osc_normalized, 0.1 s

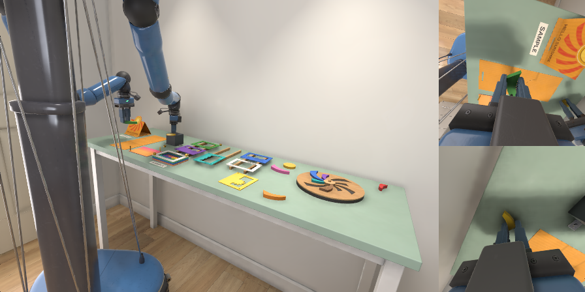R 634 -231 19, 0 1 -100, -99 -14 0, 16. L 481 11 121, 1 0 -100, 85 -52 0, 23. Base. Camera -820 -483 379, 96 -3 -28, -1 -100 6

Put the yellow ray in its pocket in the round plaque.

[0.000, 0.000, 0.029, 0.000, 0.000, 0.000, 0.72, -0.012, -0.017, -0.001, 0.000, 0.000, 0.000, 0.57, 0.000, 0.000, 0.000]
